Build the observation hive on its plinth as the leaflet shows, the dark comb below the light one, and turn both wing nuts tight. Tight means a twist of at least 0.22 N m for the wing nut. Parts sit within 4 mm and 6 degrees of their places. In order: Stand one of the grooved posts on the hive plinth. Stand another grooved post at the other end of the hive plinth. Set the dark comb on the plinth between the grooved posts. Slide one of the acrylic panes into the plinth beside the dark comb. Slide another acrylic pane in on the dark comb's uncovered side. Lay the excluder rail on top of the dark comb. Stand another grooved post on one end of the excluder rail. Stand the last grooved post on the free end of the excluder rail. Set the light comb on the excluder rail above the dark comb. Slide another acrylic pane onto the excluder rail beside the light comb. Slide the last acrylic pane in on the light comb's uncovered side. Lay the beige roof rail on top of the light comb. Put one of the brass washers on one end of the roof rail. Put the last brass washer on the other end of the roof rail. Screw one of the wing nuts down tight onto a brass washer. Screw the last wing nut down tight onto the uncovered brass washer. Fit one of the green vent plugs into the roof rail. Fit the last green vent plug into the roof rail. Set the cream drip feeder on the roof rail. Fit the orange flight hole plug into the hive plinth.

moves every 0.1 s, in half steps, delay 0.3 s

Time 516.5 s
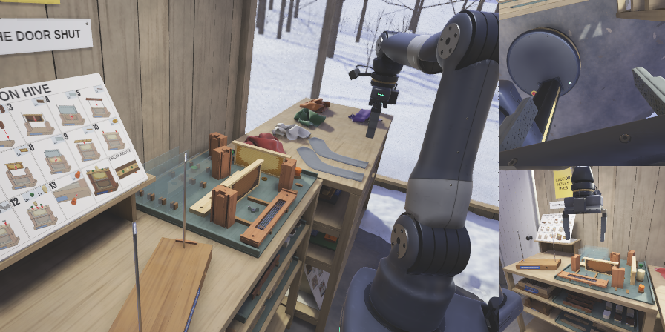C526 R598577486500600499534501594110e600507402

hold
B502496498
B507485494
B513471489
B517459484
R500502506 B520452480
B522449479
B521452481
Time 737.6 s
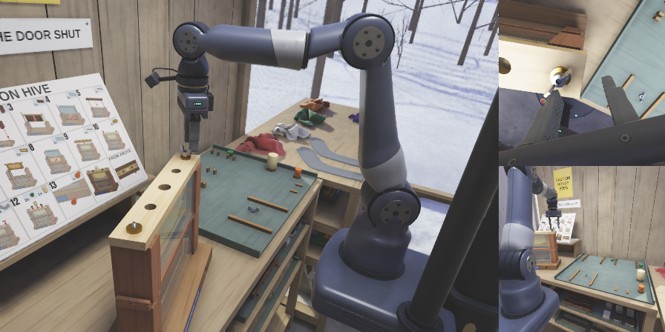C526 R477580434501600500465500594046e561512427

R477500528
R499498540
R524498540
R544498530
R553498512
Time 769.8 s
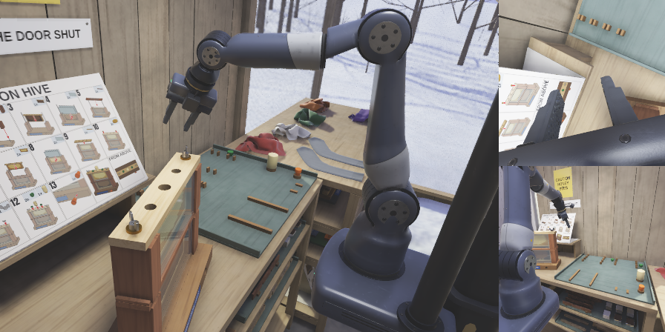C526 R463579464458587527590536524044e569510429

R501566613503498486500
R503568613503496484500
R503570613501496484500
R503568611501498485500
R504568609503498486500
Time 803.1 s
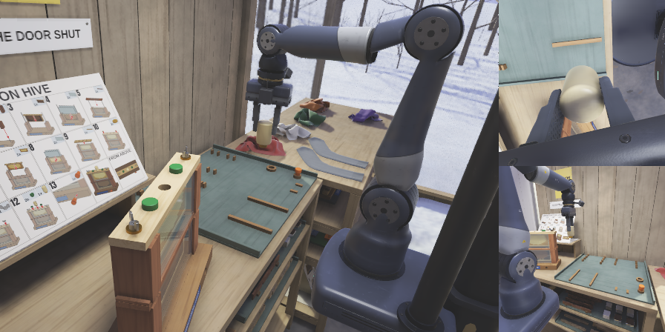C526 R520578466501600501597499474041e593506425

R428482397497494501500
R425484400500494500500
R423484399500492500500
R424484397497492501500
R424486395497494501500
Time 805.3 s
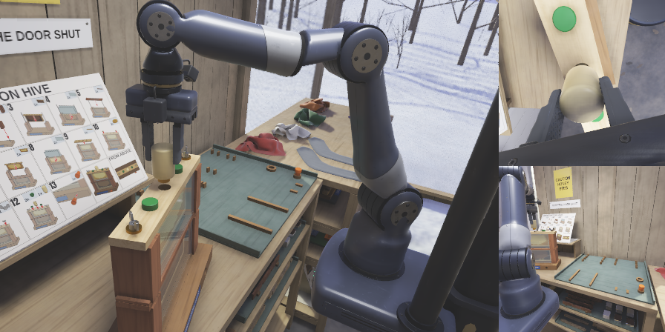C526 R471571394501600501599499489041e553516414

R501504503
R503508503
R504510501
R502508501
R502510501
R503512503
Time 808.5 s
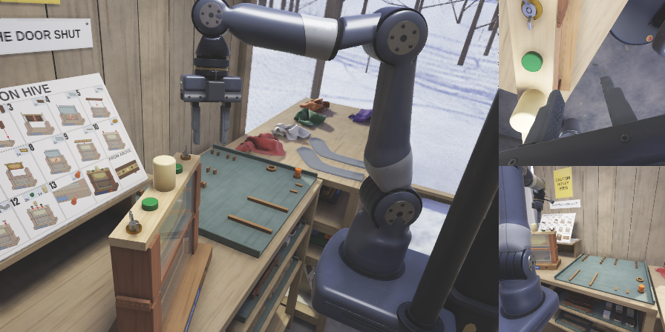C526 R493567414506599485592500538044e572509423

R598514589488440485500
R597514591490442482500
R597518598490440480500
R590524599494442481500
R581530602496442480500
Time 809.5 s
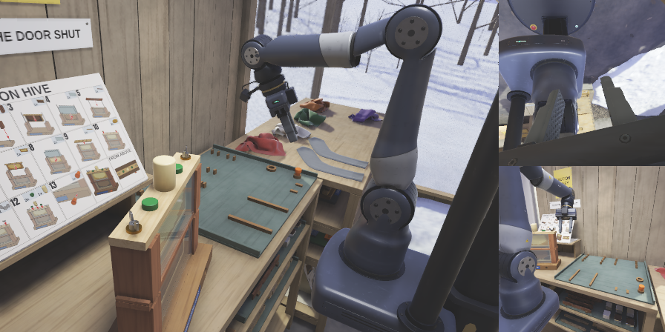C526 R542580465551586495508501600044e584506429

R531564617508450484500
R527566617508450484500
R525566617510450484500
R525566617513450486500
R523564616513450488500
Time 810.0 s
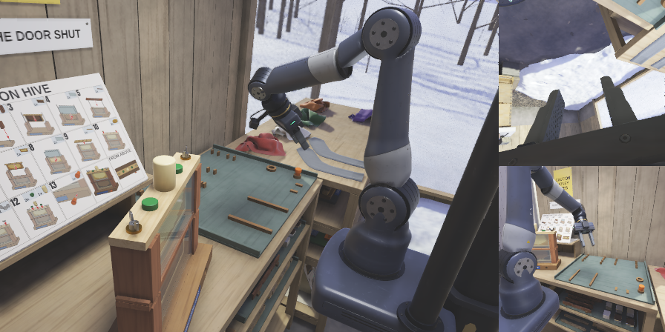C526 R554597497560576524461502592044e577508437

R521564615513448488500
R520566617516448491500
R518564612515450493500
R517562603515454493500
R514558594515456495500
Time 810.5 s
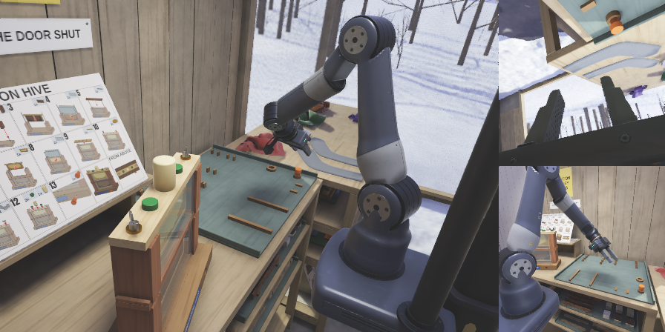C526 R561615528550565557424502565044e570513451

R510554582514460496500
R508550573511466498500
R504542554509474499500
R501532534508480501500
R499518516
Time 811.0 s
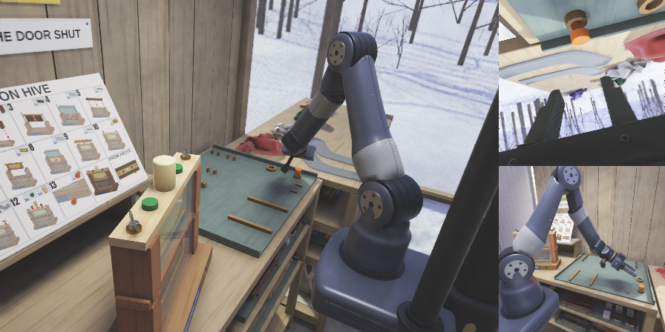C526 R566631554526554580405502530044e569523471

R498506506502496501500
hold
hold
hold
hold
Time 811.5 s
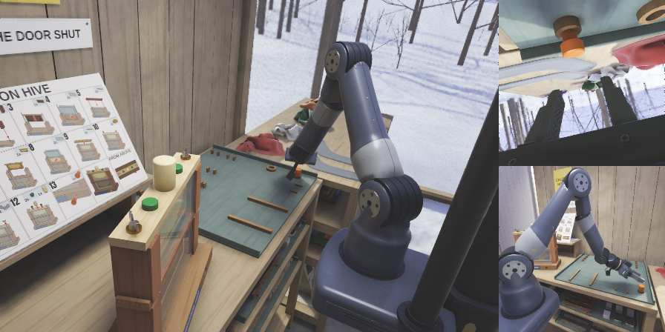C526 R566637560517550585402501519044e570530480

R499500497
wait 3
R501514503
R501528509
R504542514
R505548517
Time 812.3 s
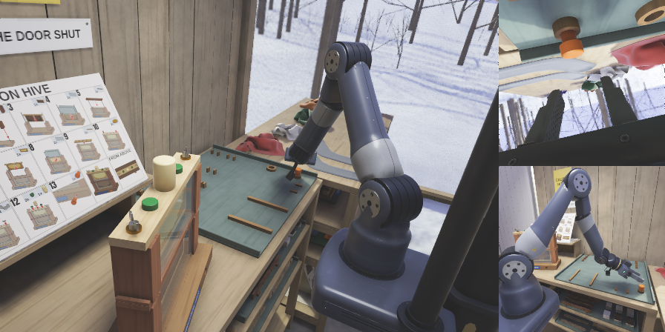C526 R566638560517550585402501519044e570530480

R502538511
R502522507
R502508501
hold
R501500498
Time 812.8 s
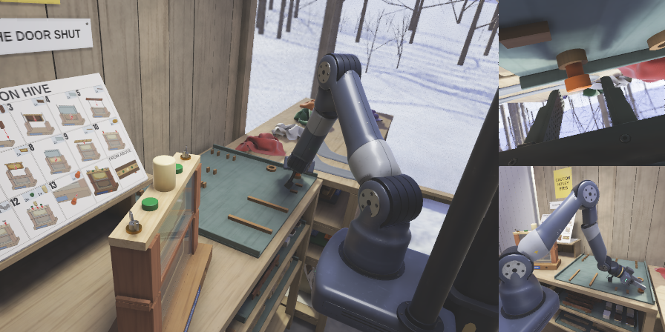C526 R566648564517550585402501519044e568538488

R500500500500500500460
R500498500500500500460
R501498498500500500462
hold
hold
hold
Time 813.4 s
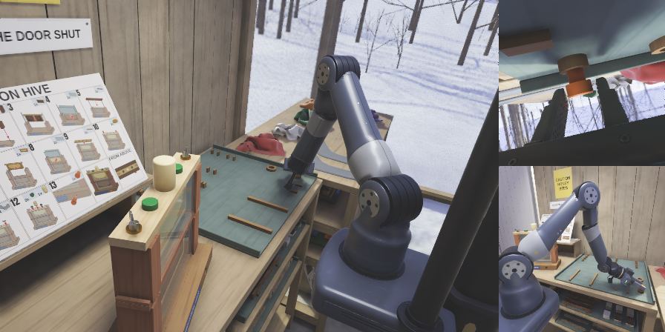C526 R566649564517550585402501519030e568539489

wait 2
R500484500
R500468500
R501460498
R498460495499500502500
R486470478497500508500
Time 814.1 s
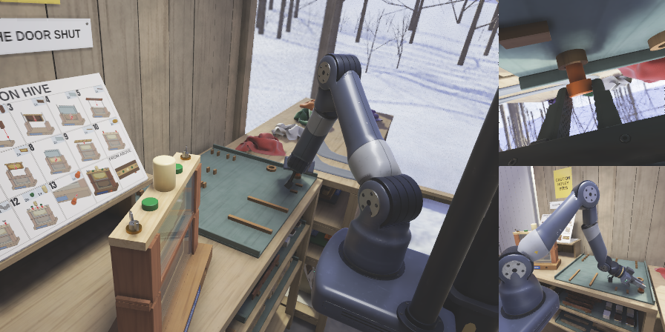C526 R566647564517550585402501519026e568538488

R470480458497500516500
R450486432495502528500
R432490410492502540500
R424492395489502543500
R426492390489504545500
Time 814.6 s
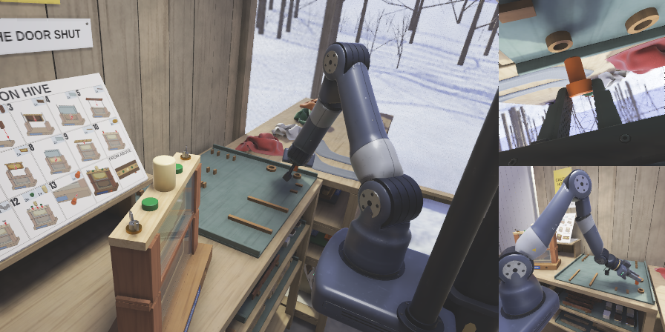C526 R562639557512553584402492519026e569530480

R432492385486504546500
R435494382484504547500
R438494379479506548500
R443494378477508547500
R449496378473508546500
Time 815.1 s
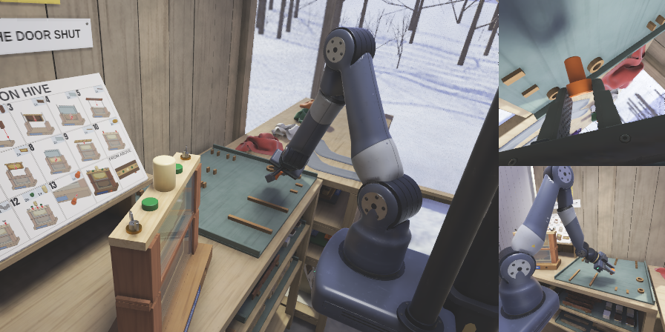C526 R542637528491562578414456526026e565521464

R450498381472508543500
R452500382468510542500
R455504380465510541500
R459508382462512537500
R459510380460512535500
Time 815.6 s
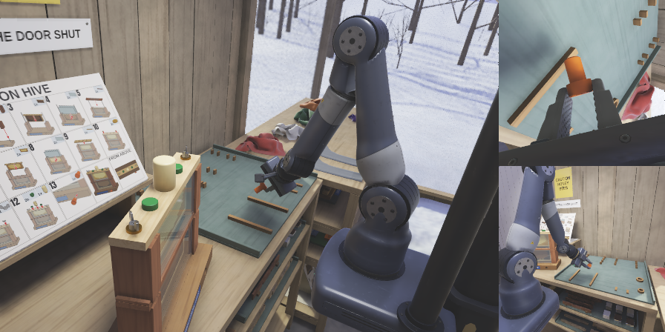C526 R527636495468570564442432545026e565514446

R463516381458514530500
R464522377453516526500
R468526379452518521500
R471530378452520517500
R475534379449522512500
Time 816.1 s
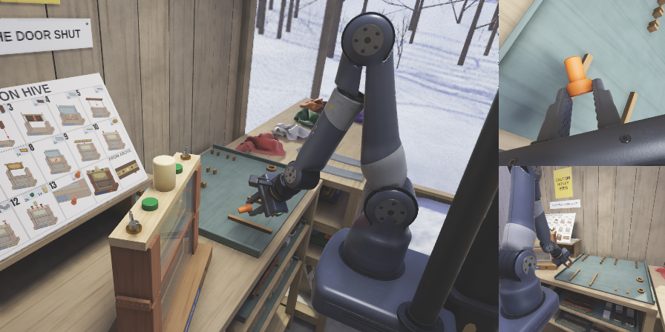C526 R517639462452576543472440575026e564512433

R478536380451524508500
R485538385453526502500
R486536394456526499500
R489532418466520501500
R486528444477514500500
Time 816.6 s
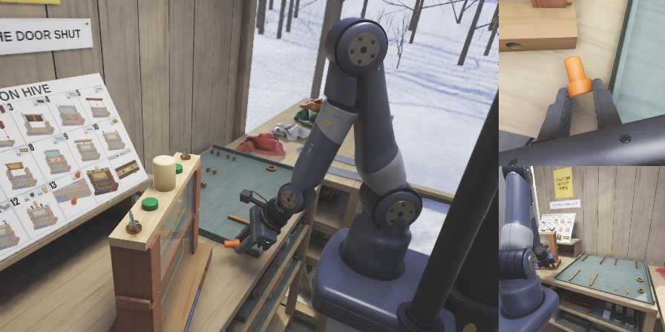C526 R510648429449584519497477597026e555515421

R479520474487506500500
R475512493496502501500
R482506502
R495502502
hold
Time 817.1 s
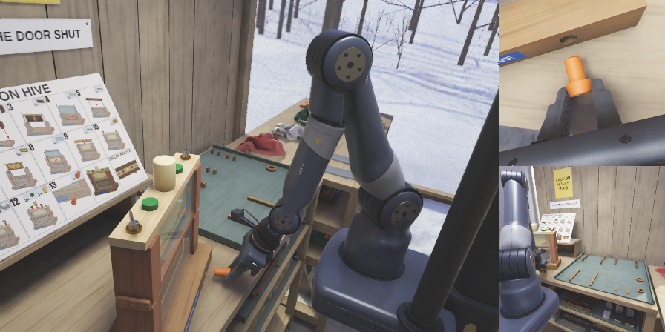C526 R505656413451587506511499599026e546520412

hold
hold
hold
R503498503
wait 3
R497500503498500499500
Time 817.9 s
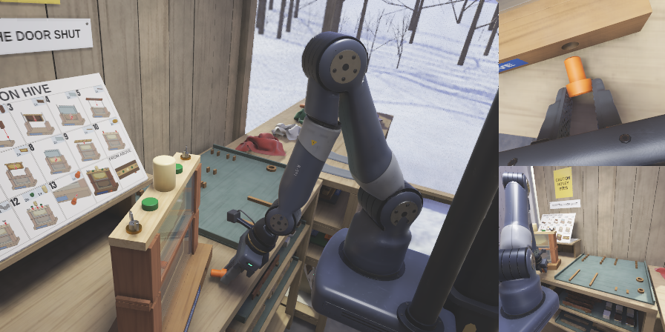C526 R504656413450587506511499599026e545521413

R492500504
R490500503497500501500
R491500501
R491500501
R490498503
R490498503
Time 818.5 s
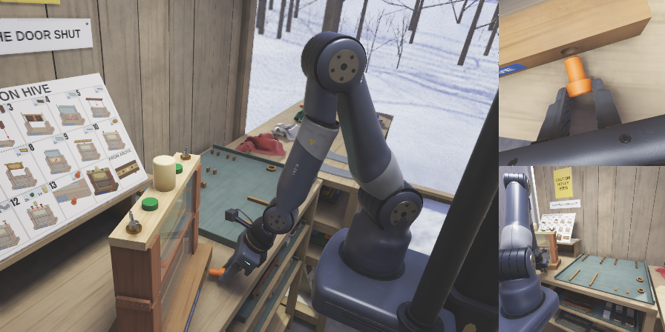C526 R502656414450587505511500599026e544522414

R489498502
hold
hold
hold
R493498502
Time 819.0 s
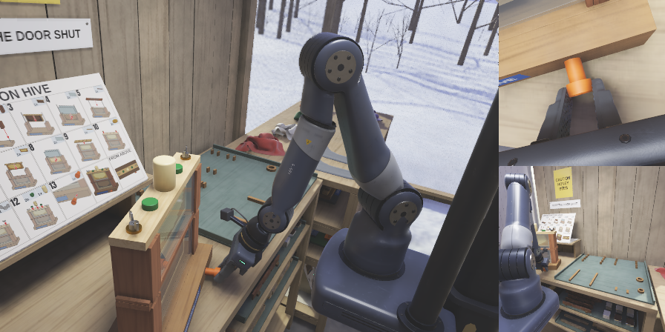C526 R499656414450587505511501599026e543522414

R486498504
R483500505
R482500502
R487500502
R490498503
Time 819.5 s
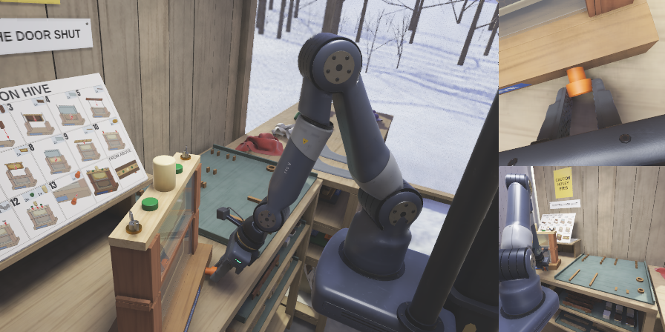C526 R497656415450587505511501599026e543522415

hold
R500500500500500500515
hold
hold
R503498503
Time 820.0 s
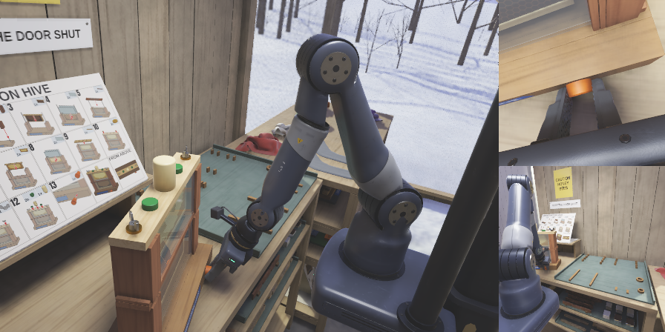C526 R494656415450587505511501599026e542523415

hold
hold
hold
R517490500
R533478497
R542458496
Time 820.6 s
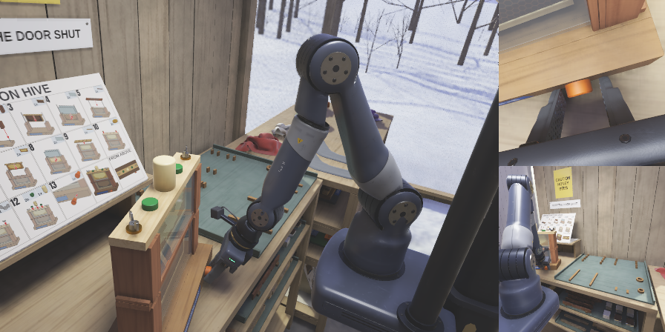C526 R494656415450587505511501599041e542523415

R544444496
R537442498
R523452500500500500530
R515460499
R513466498
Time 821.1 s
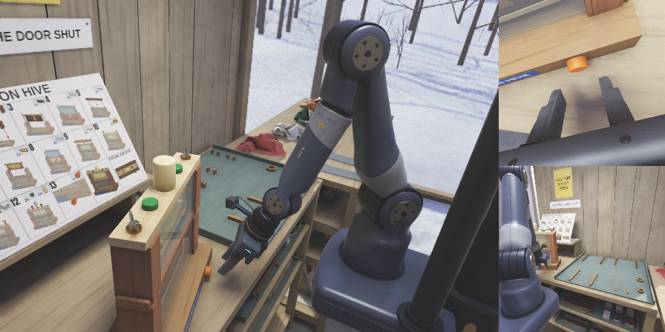C526 R503646414450586505511500599041e554516416

R513468500
R512468502
R513470500
R511474500
R506484500
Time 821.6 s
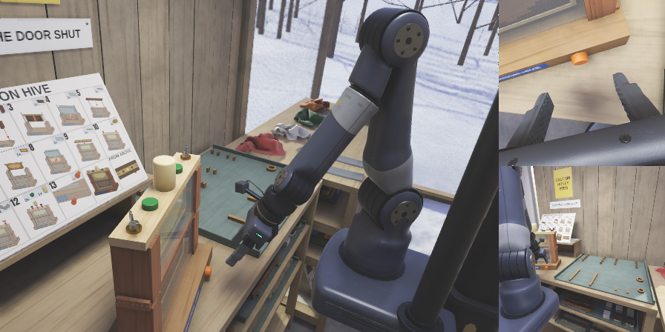C526 R507636413450586505511500599071e571509418

hold
hold
hold
hold
hold
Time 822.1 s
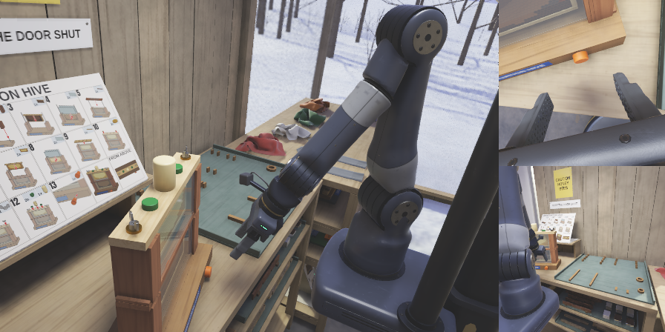C526 R509631413450587505511500599071e579507420

hold
hold
hold
hold
hold
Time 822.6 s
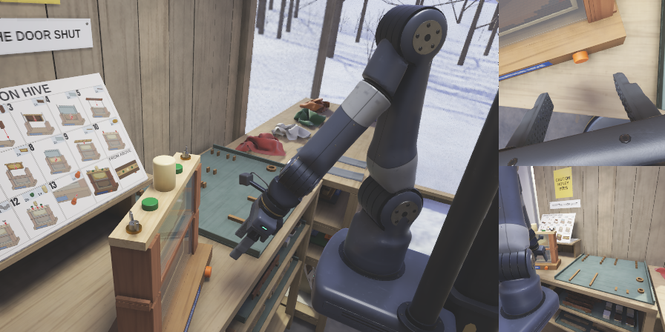C526 R509631413450587505511500599071e579507420

hold
hold
hold
hold
hold
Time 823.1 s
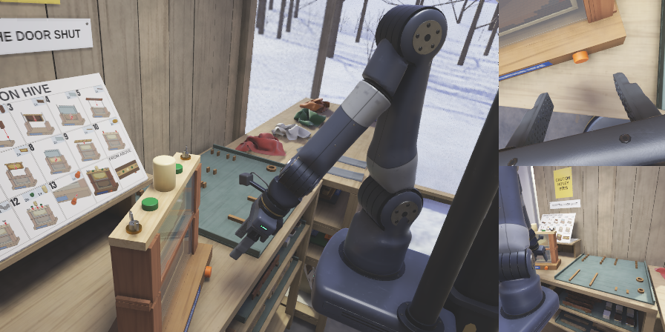C526 R509631413450587505511500599071e579507420

done
